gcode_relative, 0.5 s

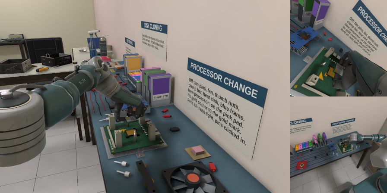R 562 -147 66, 2 -1 -100, 100 -5 2, 21, tips 17 22 106, 17 71 108, 6 44 65, -10 42 58, -22 42 52. Base. Camera 371 -772 429, 34 86 -38, 93 -37 -1

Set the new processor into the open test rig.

G91 G1 X0.0 Y0.2 Z-18.0 A0.0 B0.0 C0.0 S5.8
